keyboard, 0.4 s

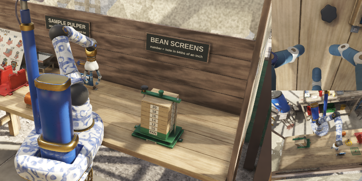R -256 943 1869, -1 100 -2, 74 2 67, 49, tips 0 -32 147, 28 16 147, -28 16 147. Base. Camera 1859, 1 47 88, 100 -3 0

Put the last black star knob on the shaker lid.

> a40 f38 w44 q27
